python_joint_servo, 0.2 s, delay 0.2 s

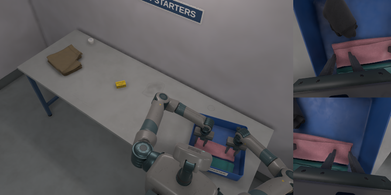R joints 74 32 -91 95 -105 82 -131, 615 -152 31, 0 0 -100, 27 -96 0, 50. L joints 80 23 -101 102 77 -77 96, 556 61 31, 0 0 -100, 27 -96 0, 51. Torso joints 760. Base. Camera -347 -59 1565, 52 35 -78, 58 -82 2
right.servo_j([1.293, 0.552, -1.593, 1.652, -1.828, 1.424, -2.290])
right.gripper.move(0.050)
left.servo_j([1.389, 0.405, -1.771, 1.775, 1.342, -1.341, 1.683])
left.gripper.move(0.051)
torso.move(0.760)
base.move(0.000, 0.000, 0.000)

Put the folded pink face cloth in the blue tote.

right.servo_j([1.294, 0.565, -1.592, 1.649, -1.825, 1.421, -2.307])
left.servo_j([1.388, 0.423, -1.773, 1.789, 1.338, -1.340, 1.679])
left.gripper.move(0.048)
